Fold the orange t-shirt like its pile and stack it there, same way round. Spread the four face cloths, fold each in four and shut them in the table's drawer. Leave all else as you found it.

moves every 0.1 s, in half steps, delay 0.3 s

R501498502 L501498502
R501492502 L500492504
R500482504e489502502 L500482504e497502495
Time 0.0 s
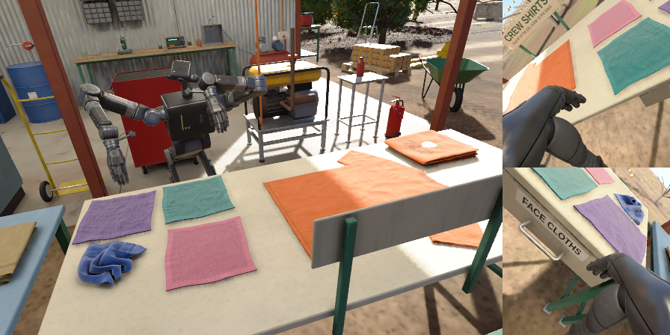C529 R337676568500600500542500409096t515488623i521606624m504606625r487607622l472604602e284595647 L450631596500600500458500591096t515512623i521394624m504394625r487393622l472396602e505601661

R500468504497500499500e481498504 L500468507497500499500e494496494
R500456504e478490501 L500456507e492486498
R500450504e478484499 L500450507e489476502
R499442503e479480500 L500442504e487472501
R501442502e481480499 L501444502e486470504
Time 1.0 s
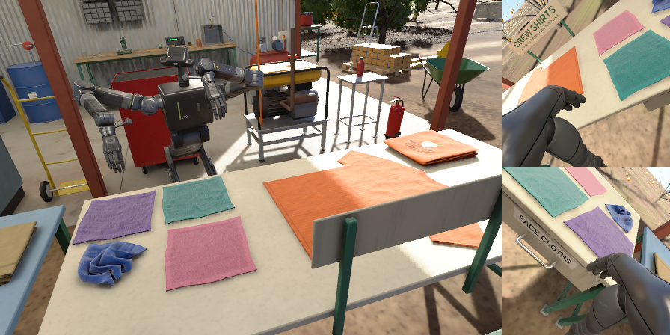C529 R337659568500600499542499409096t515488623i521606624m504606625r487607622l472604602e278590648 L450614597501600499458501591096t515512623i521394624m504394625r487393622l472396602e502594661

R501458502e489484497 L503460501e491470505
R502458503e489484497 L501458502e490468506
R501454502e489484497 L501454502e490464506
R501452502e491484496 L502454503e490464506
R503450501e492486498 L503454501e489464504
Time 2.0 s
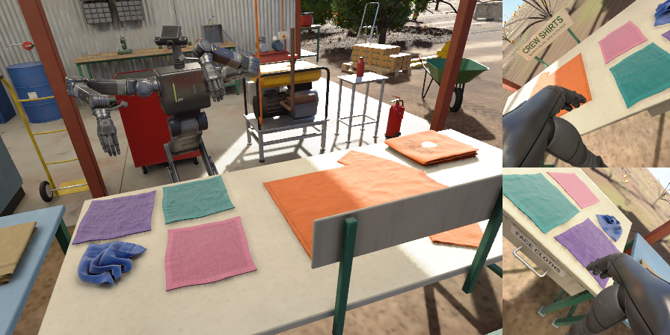C529 R337638568500600499542499409096t515488623i521606624m504606625r487607622l472604602e272582647 L450593596501600500458501591096t515512623i521394624m504394625r487393622l472396602e497577665

R503460501501500502500e499486494 L503460501e489474497
R503468501e500486496 L503470501501500502500e489482497
R501480502e499490498 L503482501e490496494
Le491506492
hold
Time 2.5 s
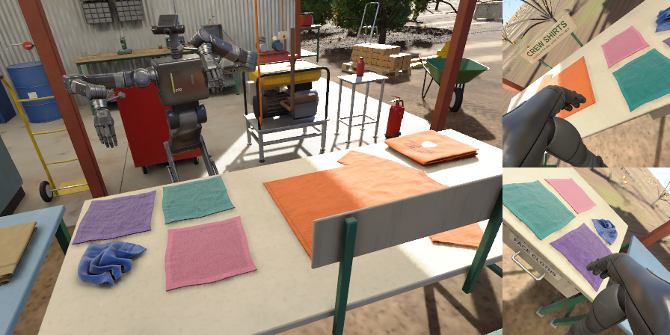C529 R337627568500600500542500409096t515488623i521606624m504606625r487607622l472604602e271578646 L450582596500600500458500591096t515512623i521394624m504394625r487393622l472396602e494569665

hold
hold
hold
R501492502 L507494505
R495476496500504500500e501498502 L539486519499502498500e532480528
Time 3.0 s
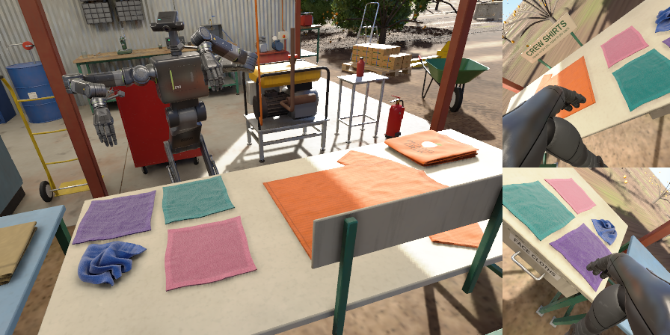C529 R337626568500600500542500409096t515488623i521606624m504606625r487607622l472604602e271579646 L450582596500600500458500591096t515512623i521394624m504394625r487393622l472396602e494570664

R491456489499506498500e502508496 L572478537497502499500e562460559
R488446486499508498500 L595472549497502499500e572468574
R488442486497510499500 L599472551497502499500e566490570
R488446486498510501500 L597474548497504499500e555502563
R486446483498510501500 L596474546497504499500
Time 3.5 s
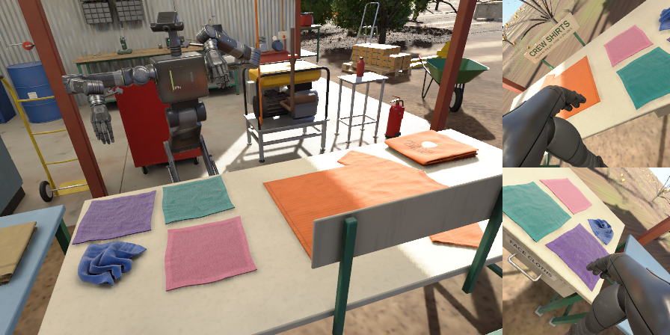C529 R335620565501600499539499408096t515488623i521606624m504606625r487607622l472604602e272580645 L462578601501600499459501591096t515512623i521394624m504394625r487393622l472396602e503565674

R486446483498508501500 L593470546
R484446484498508501500 L594472547497502499500
R487444485497508499500 L597472548497502499500
R488444486497508499500 L598472550497504499500
R488446486498510501500 L597472548497502499500
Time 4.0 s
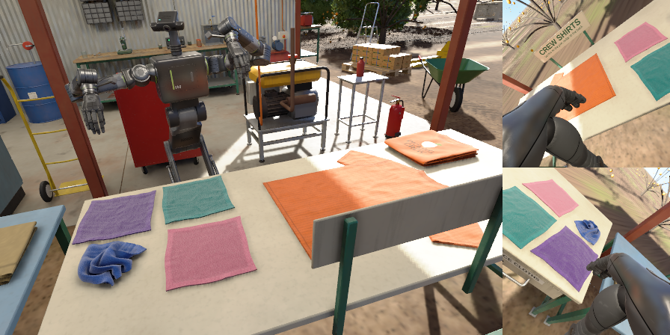C529 R332608562500600498532498405096t515488623i521606624m504606625r487607622l472604602e274588641 L482573611501600497462503592096t515512623i521394624m504394625r487393622l472396602e514566687

R485446486498510501500 L596474546496502498500e525502564
R484446484498510501500 L596474546e522502561
R484446484497508499500 L597472548497504499500e518500559
R487444485497508499500 L597472548497504499500
R488446486498508501500 L594472547
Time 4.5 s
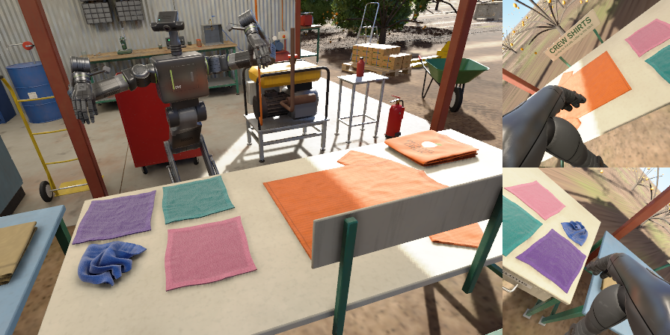C529 R328594557501600496523496403096t515488623i521606624m504606625r487607622l472604602e282593631 L508566624502600494464507593096t515512623i521394624m504394625r487393622l472396602e523568706

R487444485498510501500 L594472547497502499500
R484446484498510501500 L597474548497502499500
R484446484497510499500 L596474546496502498500
R485446486497508499500 L594472547496502498500
R485446486498508501500 L594472547496504498500
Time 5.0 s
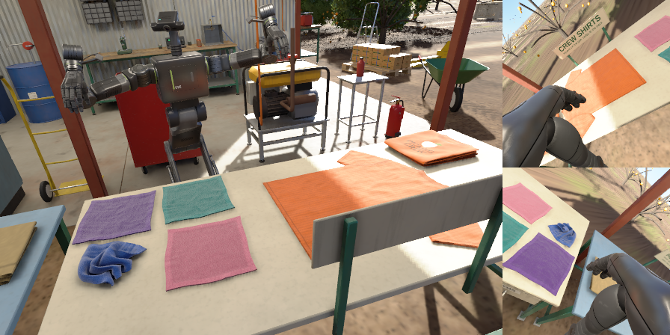C529 R324582553501600495517495402096t515488623i521606624m504606625r487607622l472604602e288591624 L530560634502600492466508594096t515512623i521394624m504394625r487393622l472396602e525569715

R487446485498508501500 L594472547
R487446485497510499500 L594474547499502498500
R484446484497510499500 L594474547499502498500e493468500
R484448484498510501500 L593474546496502498500e491462496
R485448486498508501500 L590472545496502498500
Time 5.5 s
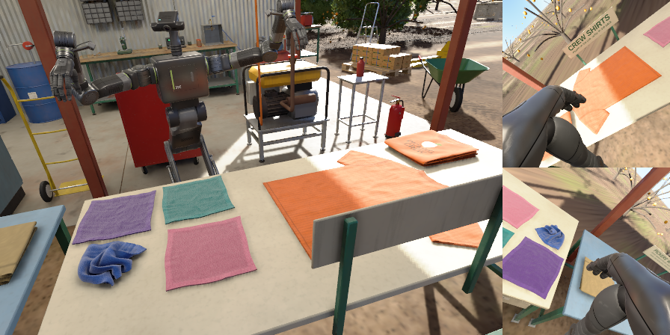C529 R321569549501600494509494401096t515488623i521606624m504606625r487607622l472604602e295585618 L553554646503599489469511594096t515512623i521394624m504394625r487393622l472396602e526567720

R487460489497506499500 L569478536
R492470493497504499500 L547484526499502498500
R493480495498504501500 L533490518
R494480497 L530490515
R493482495498504501500 L534488515499500498500
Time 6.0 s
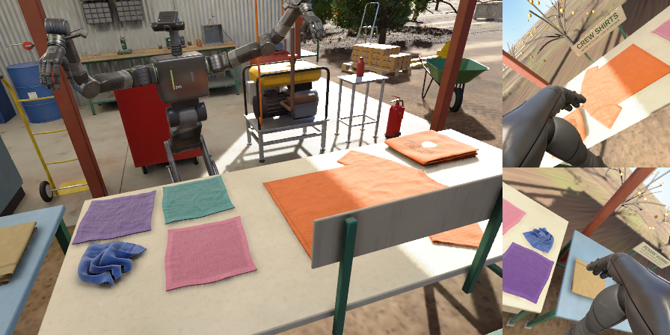C529 R317558545501600492502492400096t515488623i521606624m504606625r487607622l472604602e301576614 L574548656503599487471513595096t515512623i521394624m504394625r487393622l472396602e523557718

R494482497 L530488515
L514492513
hold
hold
R499496503
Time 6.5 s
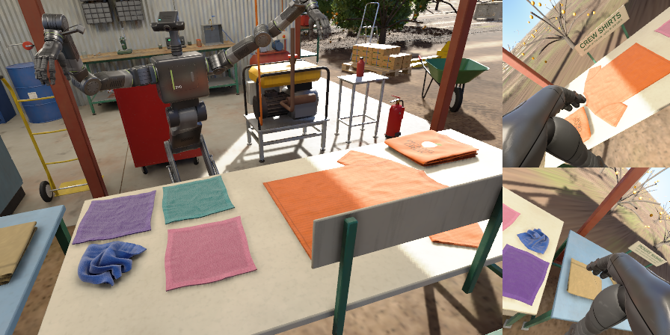C529 R316554543500600491500491400096t515488623i521606624m504606625r487607622l472604602e303572613 L582546659503599486472514595096t515512623i521394624m504394625r487393622l472396602e516544712

hold
hold
hold
L498496504
R499496503
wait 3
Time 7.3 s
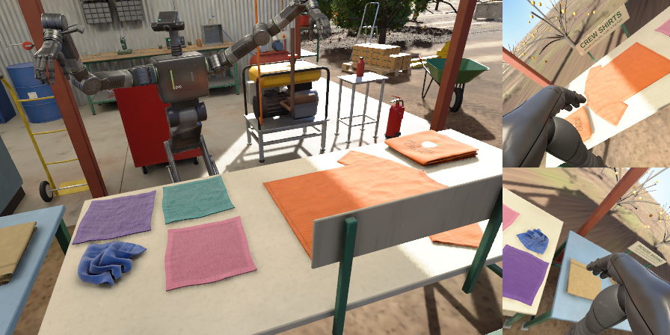C529 R316554543500600491500491400096t515488623i521606624m504606625r487607622l472604602e304572613 L582546659504599487472514595096t515512623i521394624m504394625r487393622l472396602e515542711

hold
L498496501
hold
hold
L499498503
hold
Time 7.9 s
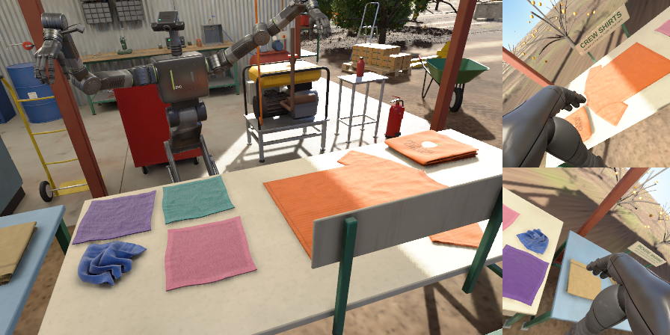C529 R316553543500600491500491400096t515488623i521606624m504606625r487607622l472604602e304572612 L582546660504599486472514595096t515512623i521394624m504394625r487393622l472396602e515542711

hold
Le499504491
hold
hold
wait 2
Le496498493
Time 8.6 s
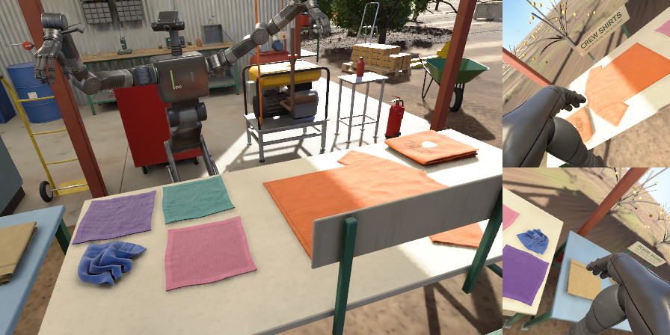C529 R316553543500600491500491400096t515488623i521606624m504606625r487607622l472604602e304572612 L582545659504599486472514595096t515512623i521394624m504394625r487393622l472396602e514542710

hold
R497498502
hold
hold
hold
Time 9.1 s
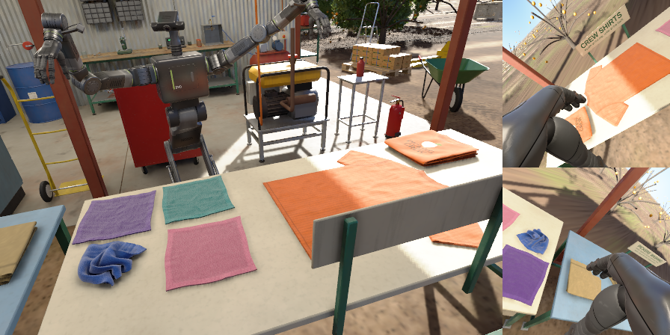C529 R316553543500600491500491400096t515488623i521606624m504606625r487607622l472604602e304572613 L582546660504599486472514595096t515512623i521394624m504394625r487393622l472396602e514542709

Le494496494
hold
hold
R513500515502494499500 L494504517e493516451
R528502528502486499500 L489506534503500501500e492532433
